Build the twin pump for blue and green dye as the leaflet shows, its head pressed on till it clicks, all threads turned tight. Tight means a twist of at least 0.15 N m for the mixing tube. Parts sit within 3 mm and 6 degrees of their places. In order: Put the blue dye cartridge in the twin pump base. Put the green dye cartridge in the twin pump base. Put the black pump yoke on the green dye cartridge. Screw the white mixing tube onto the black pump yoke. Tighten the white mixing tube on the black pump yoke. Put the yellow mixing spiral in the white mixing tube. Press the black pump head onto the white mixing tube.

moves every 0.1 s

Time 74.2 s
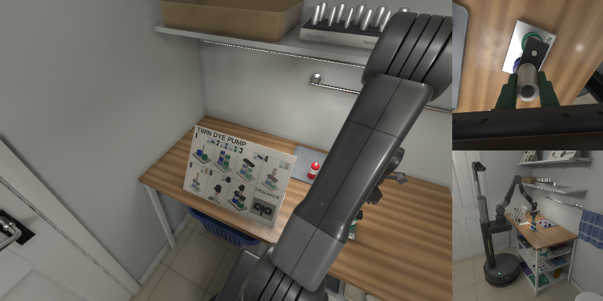C543 R606659354500600499498499400027e562523325 E529543

R499499500501523500500
R499499500500543499500
R499499499500552499500
R499499499500554500500
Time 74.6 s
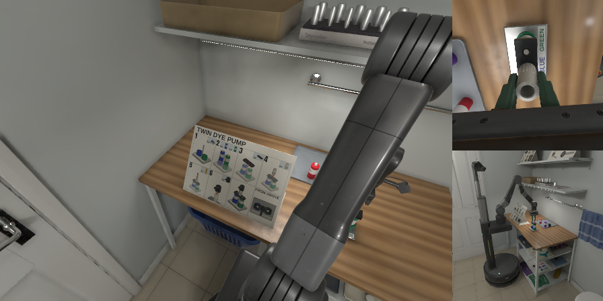C543 R605659354500600500457500410027e562523325 E529543

R499499499500554500500
R499499499500554500500
R499499499500555500500
R499499499500555500500
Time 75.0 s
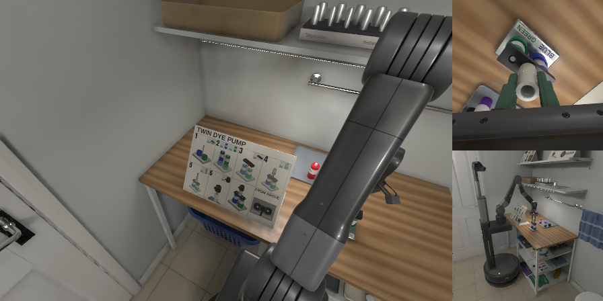C543 R606659354500600500402500480027e562523325 E529543

R499499499500554500500
R499499499500554500500
R499499499500554500500
R499499499500554500500
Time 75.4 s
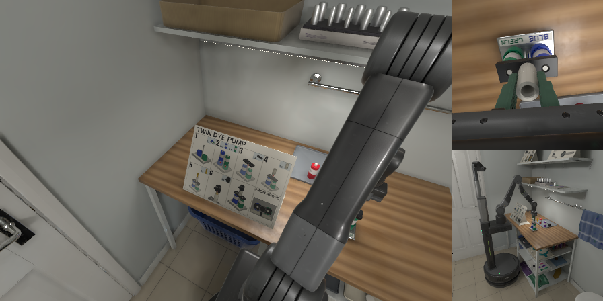C543 R606659354500600500418500557027e562523325 E529543

R498499499500554500500
R498499499500554500500
R498499499500554500500
R498499499500555500500
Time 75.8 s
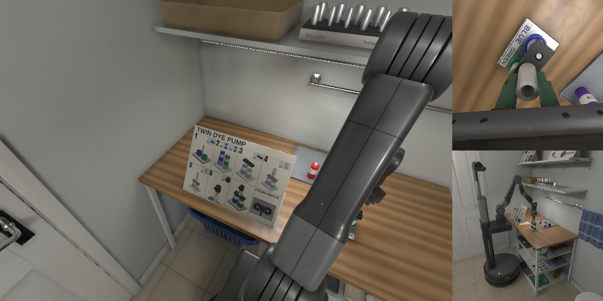C543 R606659354500600500485500599027e562523325 E529543

R498499499500555500500
R498499499500554500500
R498499500500554500500
R498499500500552500500
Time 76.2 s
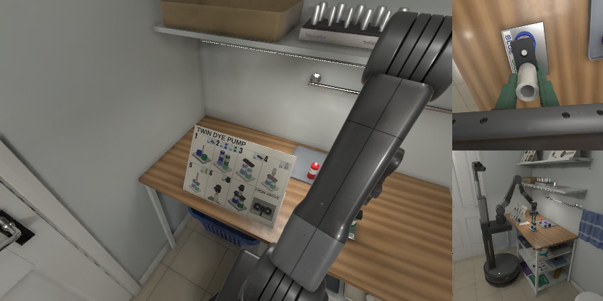C543 R606659354500600500562500578027e562523325 E529543

R498499500500542500500
R498499500500531500500
R499499500500525500500
R499499500500524500500
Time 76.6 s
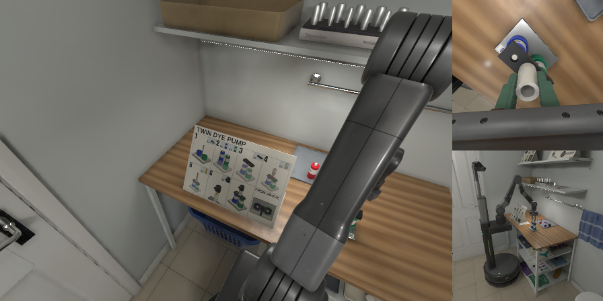C543 R606659354500600500593500537027e562523325 E529543

R499499500500525500500
R499499500500524500500
R499499499501515500500
hold
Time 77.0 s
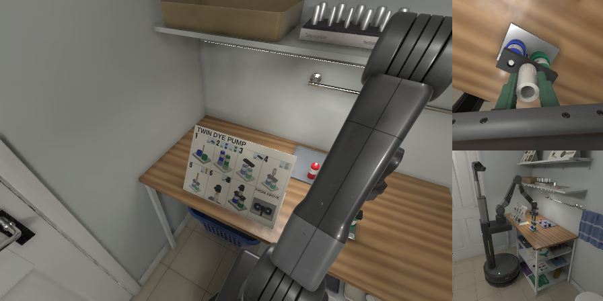C543 R606659354500600500600500508026e562523325 E529543

hold
R499499499500501500516
hold
hold
hold
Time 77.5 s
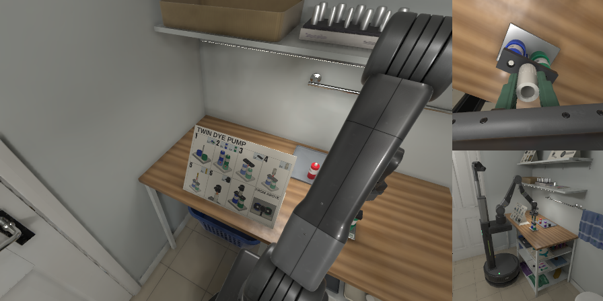C543 R606659354500600500600500507034e562523325 E529543

hold
hold
R499500500
hold
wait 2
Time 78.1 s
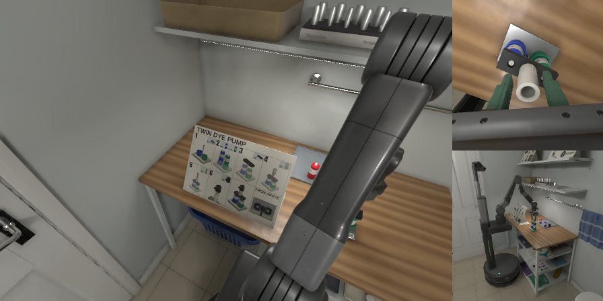C543 R606659354500600500600500507042e562523325 E529543

R499486499
R498472501
R493468513501499500500
R488473527500498500500
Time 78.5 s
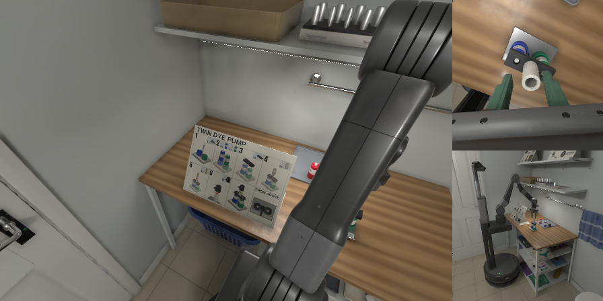C543 R604648358500600500600500508042e557519321 E529543

R483489541500497500500
R479506549500497500500
R477514553500497500500
R477515553500497500500
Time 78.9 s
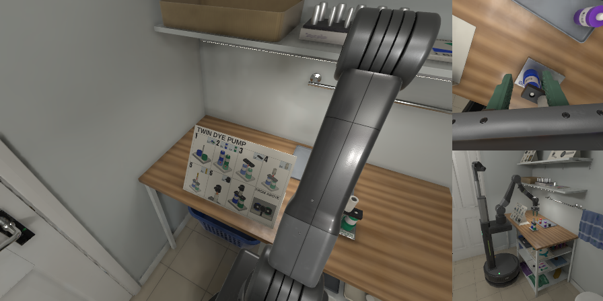C543 R595650379500600499599500512042e553523330 E529543

R477515552501497500500
R477515551501497500500
R477515551501497500500
R478515552501496500500
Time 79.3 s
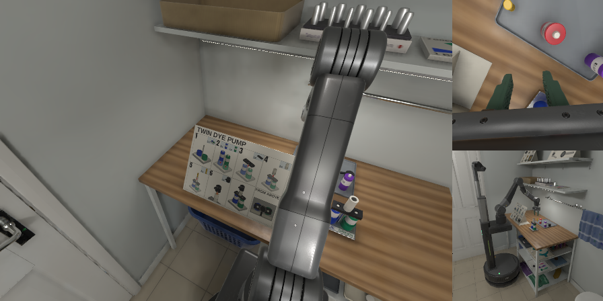C543 R586656399500600500599500516042e549532345 E529543

R478514552501496501500
R479513549501497501500
R483511538501498500500
R488508526
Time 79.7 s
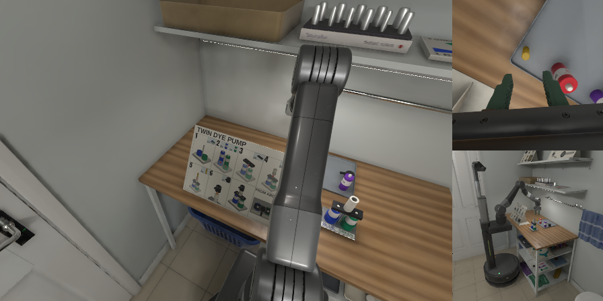C543 R576663420500600500598500521042e545542357 E529543

R494503513
hold
hold
R500499499500499500500
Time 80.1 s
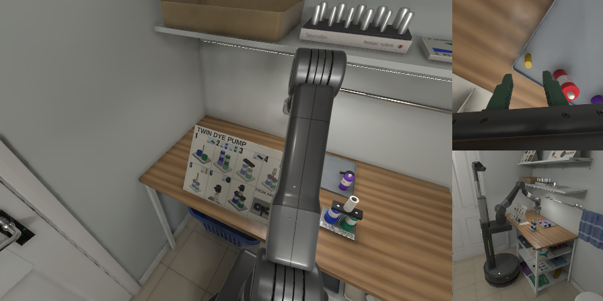C543 R575663423500600500598500521042e544544359 E529543

R500500499
R500500499500500500500
R501501498
R501510498
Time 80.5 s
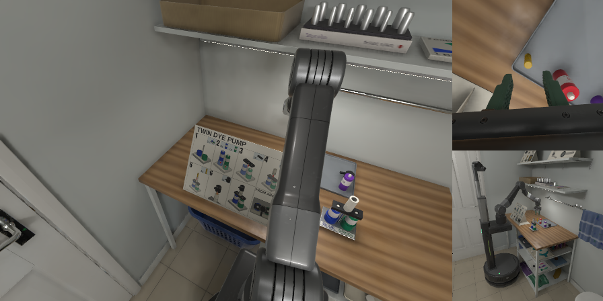C543 R576664423500600500598500522042e544545359 E529543

R501522498
R501530498
R501532499
R500526499
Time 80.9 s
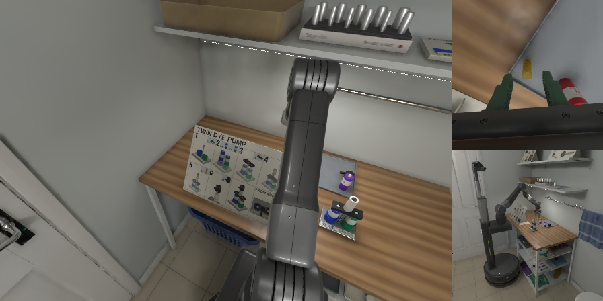C543 R576677422500600500598500522042e545551364 E529543

R500517498
R500508498
R500502499
hold
R499499499500500500460
